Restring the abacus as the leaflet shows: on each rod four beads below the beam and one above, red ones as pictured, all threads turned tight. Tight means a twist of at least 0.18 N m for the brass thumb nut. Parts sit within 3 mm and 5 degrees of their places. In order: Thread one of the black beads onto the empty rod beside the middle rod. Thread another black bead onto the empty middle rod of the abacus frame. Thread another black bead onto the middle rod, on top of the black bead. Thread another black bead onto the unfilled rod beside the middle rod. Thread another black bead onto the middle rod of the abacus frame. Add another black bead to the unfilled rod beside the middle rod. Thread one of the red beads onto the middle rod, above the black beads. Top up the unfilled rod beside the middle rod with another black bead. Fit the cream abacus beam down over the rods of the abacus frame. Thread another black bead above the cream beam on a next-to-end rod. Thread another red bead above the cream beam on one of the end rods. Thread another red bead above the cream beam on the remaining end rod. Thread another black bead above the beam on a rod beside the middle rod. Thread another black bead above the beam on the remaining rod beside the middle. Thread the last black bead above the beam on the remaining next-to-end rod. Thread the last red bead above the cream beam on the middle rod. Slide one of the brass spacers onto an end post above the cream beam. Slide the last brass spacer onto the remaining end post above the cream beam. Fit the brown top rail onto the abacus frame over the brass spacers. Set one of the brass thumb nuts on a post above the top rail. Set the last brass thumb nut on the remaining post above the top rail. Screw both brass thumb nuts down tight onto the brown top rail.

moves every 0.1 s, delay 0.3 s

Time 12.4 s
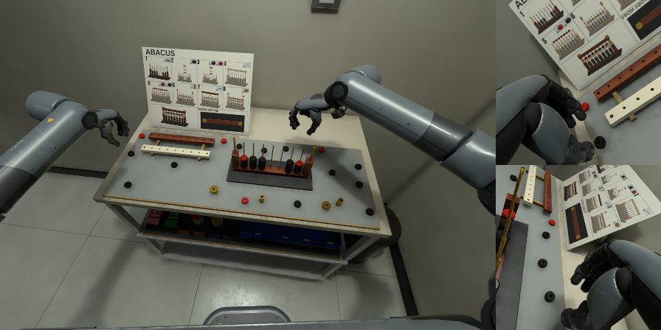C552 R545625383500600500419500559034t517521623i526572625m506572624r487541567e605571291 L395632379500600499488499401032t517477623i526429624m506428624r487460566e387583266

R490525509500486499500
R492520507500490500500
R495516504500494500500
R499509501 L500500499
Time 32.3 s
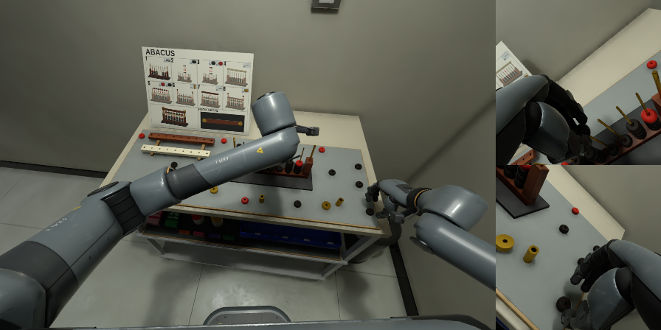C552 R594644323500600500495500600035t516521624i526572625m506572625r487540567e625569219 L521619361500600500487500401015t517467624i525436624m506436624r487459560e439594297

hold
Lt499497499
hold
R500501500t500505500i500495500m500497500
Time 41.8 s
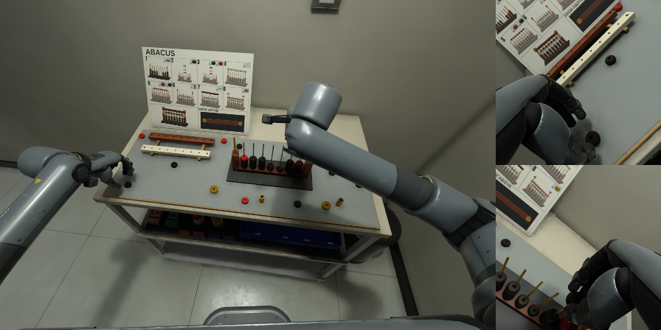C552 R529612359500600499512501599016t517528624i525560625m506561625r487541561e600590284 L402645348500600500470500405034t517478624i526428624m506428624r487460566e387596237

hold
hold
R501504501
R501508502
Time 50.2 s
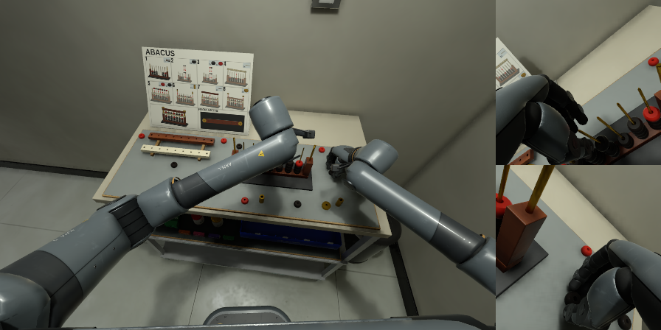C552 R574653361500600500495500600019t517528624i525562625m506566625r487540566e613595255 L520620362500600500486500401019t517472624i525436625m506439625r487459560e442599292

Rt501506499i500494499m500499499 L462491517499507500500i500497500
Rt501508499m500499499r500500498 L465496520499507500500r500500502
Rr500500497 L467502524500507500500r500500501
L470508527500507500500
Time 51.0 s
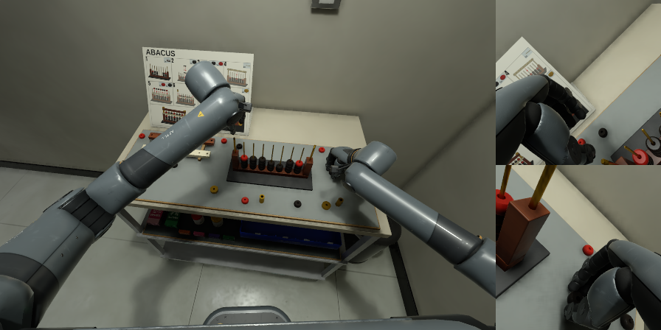C552 R574653362500600501495499600016t516529624i525561626m506563625r487540563e613595256 L491614378501600500467500406035t517479623i526428625m506428625r487460566e424594293

L483532532501506500500
L487535526501504500500
L491538519501503500500
R500502499 L495538511501502500500
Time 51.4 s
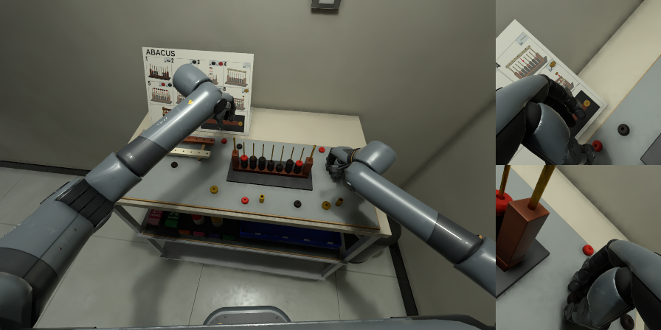C552 R574653362500600500495500600016t516528624i525560626m506562624r487541561e613595256 L482625393500600499458499409035t517479623i526428625m506428625r487460567e424591296

R500495499 L499531505
R498484501 L501523502
R489471507500502500500i500496498 L500511500
R480463512500503500500t500503499i500498499m500498500
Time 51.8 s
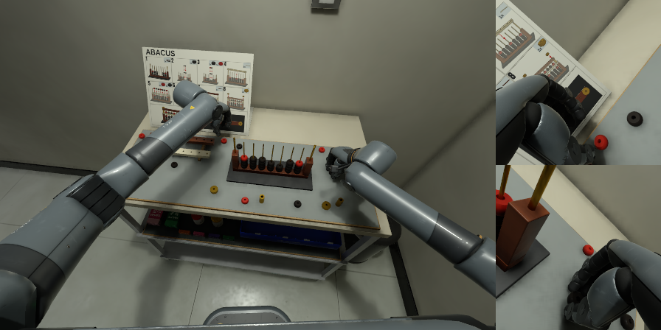C552 R574653361500600500495500600016t516529624i525560626m506562624r487541560e612595255 L478640399501600500454500411035t517479623i526428625m506428625r487460567e429591297

R475460516500503500500m500499500
R473459517500504500500t500501501i500497501m500497501r500499507
R472461514500504500500m500496501
R470463511500504500500t500501501i500497500m500496500
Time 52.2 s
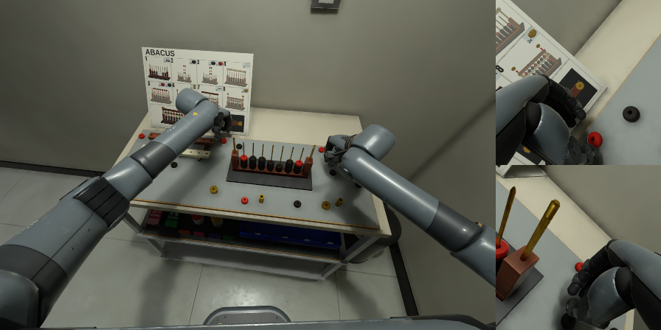C552 R568640365500600500498500600005t517536622i524555624m506560624r487541560e612594260 L478644400500600500454501411035t517479623i526428625m506428625r487460567e430592297

R466467504500504500500t500504501m500494500e487496527
R466474498500503499500t500504500m500495500
R479485497t500505500m500496500
Rt500505499i500498500m500498499r500500499
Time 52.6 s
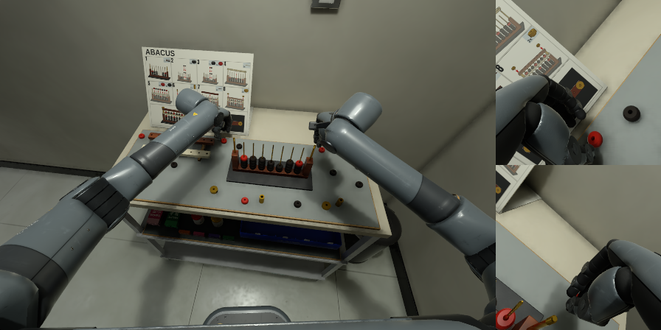C552 R555624371500600500505500600001t517537624i524552625m506556625r487540567e606593272 L478644400500600500454500411035t517479623i526428625m506428625r487460567e430592296

R500501499t500505498i500497499m500499499r500500497
R501501499500500501500m500499499
Rr500500497
Rt501504499r500500498
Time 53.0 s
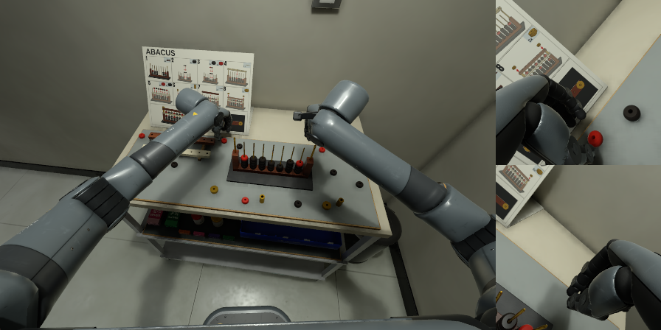C552 R548618370501600500507500600000t517540624i524553625m506551624r487540567e603592278 L478644400500600500454501411035t517479623i526428625m506428625r487460567e431592297

R501500501t501503499i500498499
R507501502t500496501i501506501m500507501r500500501
R515505504500499500500t500486501i501514501m500515501r500500503
R525513507500498500500t500481500i502517500m500519500r500500504
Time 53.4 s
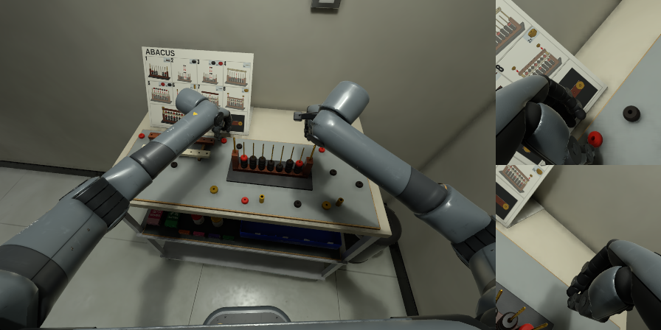C552 R548618370500600500507500600000t517541623i524552625m506551624r487540563e603593278 L478644400500600500454501411035t517479623i526428625m506428625r487460567e431592297

R532520507500497500500i501515500m500514500
R534526502500496500500i501509499m500508500
R532527496500496500500
R529528489500497500500t500499500i500501500 L500500499
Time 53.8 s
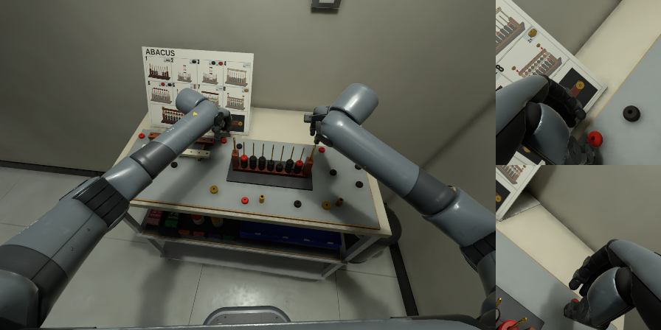C552 R556622372500600500505500600024t517527624i525566625m506567624r487540566e605592275 L478644400500600500454501411035t517479623i526428625m506428625r487460567e431592297

R525528484500497500500
R520528478500497500500
R515524479501497500500 L500500500
R509519485
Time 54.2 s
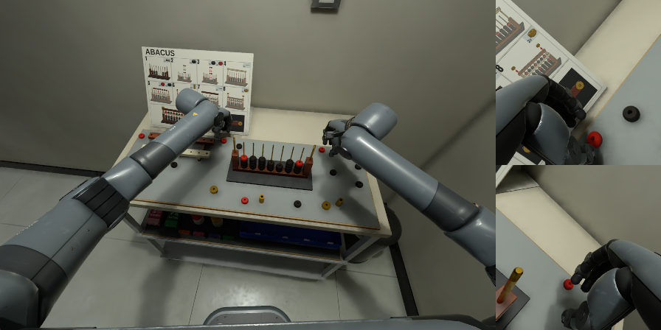C552 R569634369500600500499500600034t517521623i526572625m506572625r487540567e611592266 L478644400500600500454500411035t517479623i526428625m506428625r487460567e430592296

R505513491
R502507496499500500500
hold
hold
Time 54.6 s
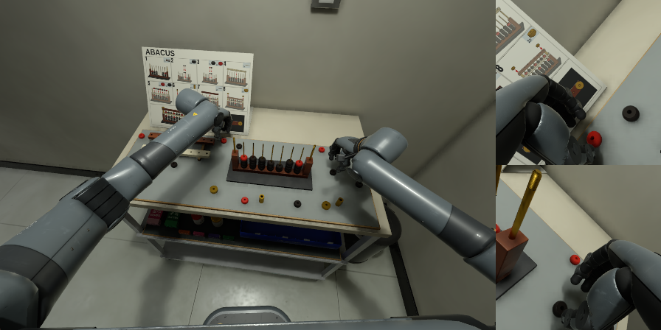C552 R575643362500600501495499600034t517521623i526572625m506572625r487540567e614592256 L478644400500600500454501411035t517479623i526428625m506428625r487460567e430592297

hold
R499507500t500505500i499495500m500495500
R499514500i499494500
R499518500t500505500i499494500m500495500
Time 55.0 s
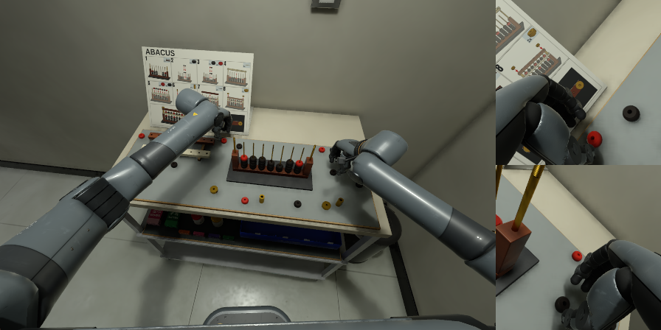C552 R575645361500600500495500600034t517521623i526572625m506572625r487540567e615592255 L478644400500600500454501411035t517479623i526428625m506428625r487460567e430592296

R500518500t500504500i499494500m500495500
R500514499t500504500i499494500m500495500
R500508499t500504500i499493500m500495500
Rt500504500i499493500m500495500
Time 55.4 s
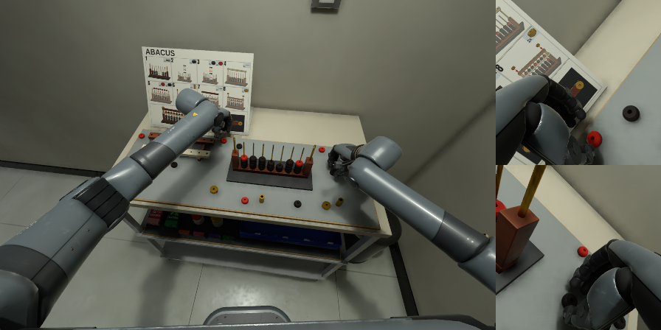C552 R575651361500600499496501600024t517526623i525566625m506567625r487540567e613594255 L478644400500600500454501411035t517479623i526428625m506428625r487460567e430592296

R500504499t501500500i499492499m500499500
R500504499t500503499i500495498m500498499r500500499
Rt501506499r500500497
Rm500498499
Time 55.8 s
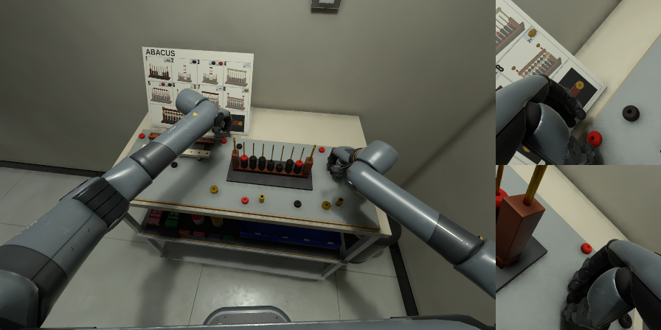C552 R575653362500600500495500600017t517528624i525561626m506562625r487540567e612596255 L478644400500600500454501411035t517479623i526428625m506428625r487460567e431592297

Rt501507499i500496499m500497499r500500497
Rr500500497
hold
hold
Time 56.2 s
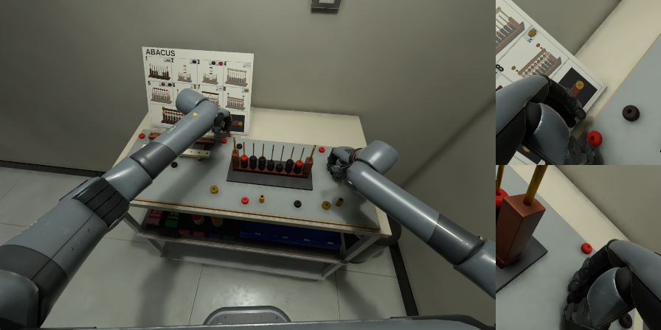C552 R575653361500600500495500600016t516529624i525560625m506562625r487540564e612596255 L478644400500600500454501411035t517479623i526428625m506428625r487460567e431592297

Rr500501498
hold
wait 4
R500502499
R499494500
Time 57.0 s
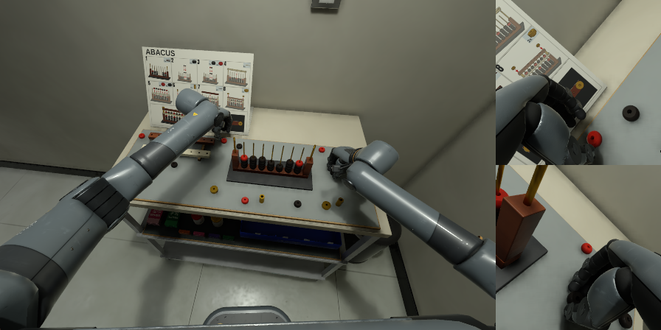C552 R575653361500600500495500600016t516529624i525560625m506562625r487541560e612596255 L478644400500600500454501411035t517479623i526428625m506428625r487460567e431592297

R495484501e504493504
R486471506500502500500t501506499m500498499
R477463509500503500500r500500501
R470458512500503500500
R468458513500503500500i500497499
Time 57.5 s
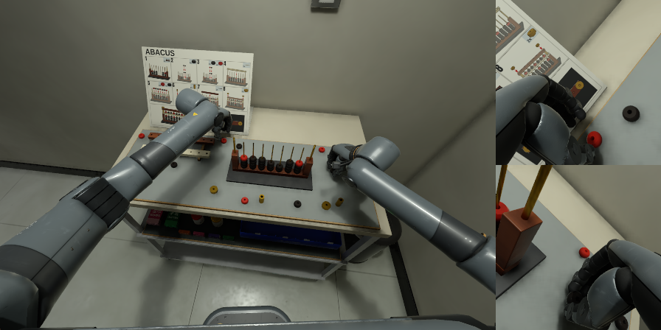C552 R573649362500600499496500600016t516528624i525560625m506562625r487541560e613595255 L478644400500600500454500411035t517479623i526428625m506428625r487460567e430592296

R468459513500504500500
R468460511500504500500
R467465506500504500500i500496499
R464469501500504500500
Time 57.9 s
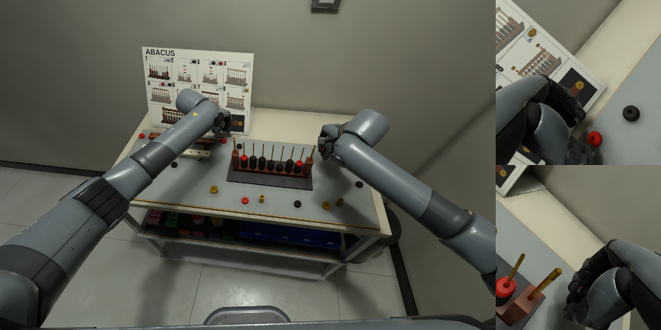C552 R562633366500600500500500600016t516528624i525560625m506562624r487541561e610594265 L478644400500600500454501411035t517479623i526428625m506428625r487460567e430592296

R463476496500503499500
R461481490500503500500e482499521
R461487484500504500500
R463493481500503500500
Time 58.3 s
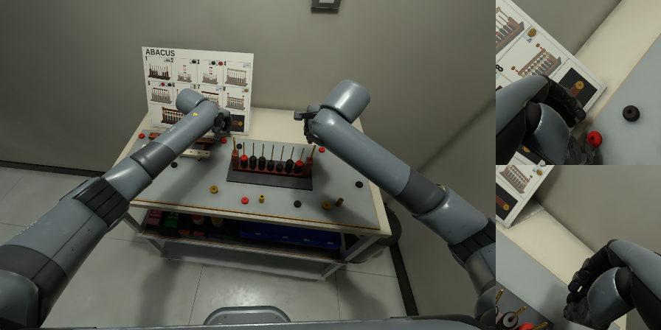C552 R546616369500600500507500600016t516528624i525560625m506562624r487541561e602594277 L478644400500600500454500411035t517479623i526428625m506428625r487460567e430592296

R473500485500502500500
R484504490
R493504495
hold
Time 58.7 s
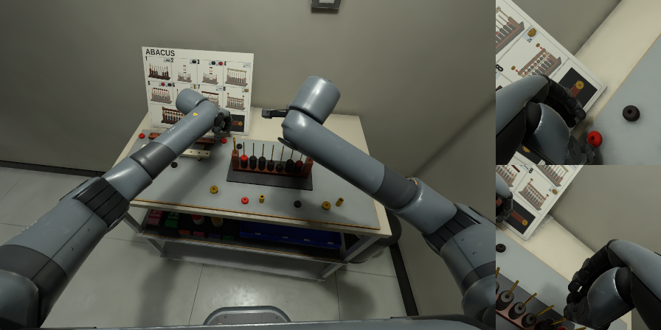C552 R530611362500600500512500599016t516528624i525560625m506562624r487541561e595595284 L478644400500600500454500411035t517479623i526428625m506428625r487460567e431592296

hold
hold
R500505501
R500510502
R500512501
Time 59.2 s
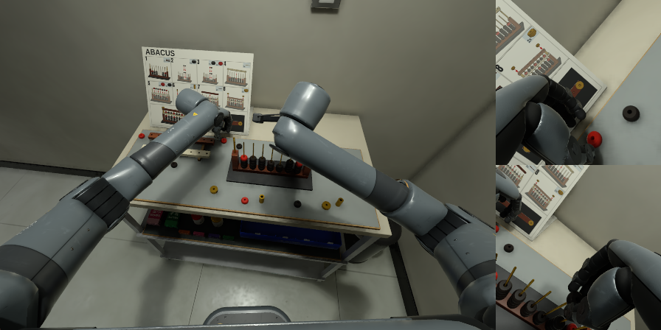C552 R527613361500600500513500599016t516528624i525560625m506562624r487541561e592596285 L478644400500600500454500411035t517479623i526428625m506428625r487460567e430592296

R500512500
R500514500
R500517500
R500519500
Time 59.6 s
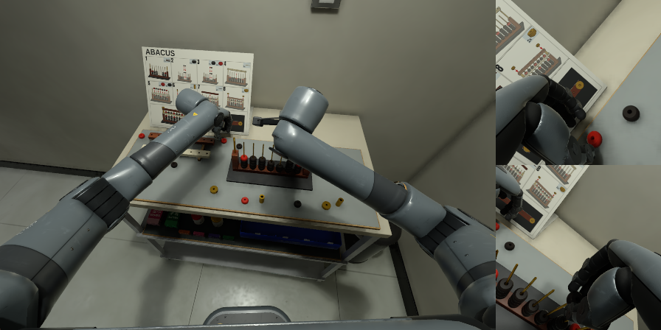C552 R527616361500600500512500599016t516528624i525560625m506562624r487541561e592597284 L478644400500600500454501411035t517479623i526428625m506428625r487460567e430592296

R500518500
R500511499
R500504499
hold
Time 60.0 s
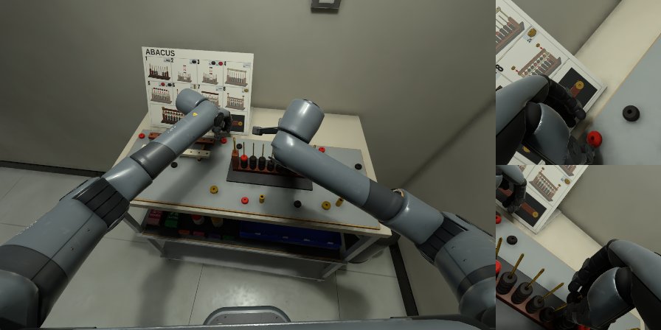C552 R527623361500600500512500599016t516528624i525560625m506562624r487541561e592599282 L478644400500600500454501411035t517479623i526428625m506428625r487460567e430592296

hold
R500499500t501504499i500498499m500498500 L500507500t500497500i500504500m500503500
R500497500t500501500i500499500m500499500 L501515500t500495500i499506500m500505500
R501489500t500499500i500501500m500501500e502495504 L501520500m500505500
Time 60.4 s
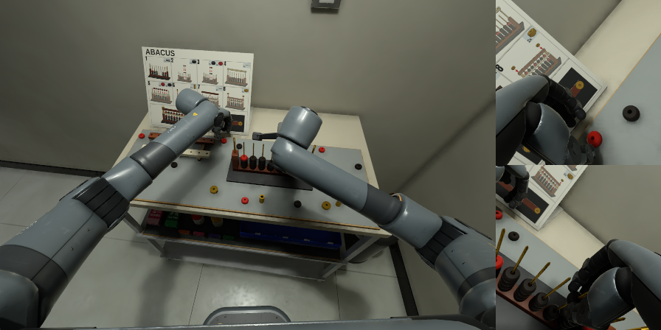C552 R527626361500600500512500599016t516529624i525560625m506562624r487541561e592600281 L478644400500600500454501411035t517479623i526428625m506428625r487460567e430592296

R504480498t500499500i500501500e505492505 L500519500t500496500i499506500m500506500
R515472494t500498500i500502500m500502500 L500514499t500496500i499506500m500506500
R526468491500499500500t500496500i501507500m500505500r500500501 L500508499i499506500m500506500
R537468488499498500500t500492500i501512500m500510500r500499503 L500505499t500496500i499506500m500506500
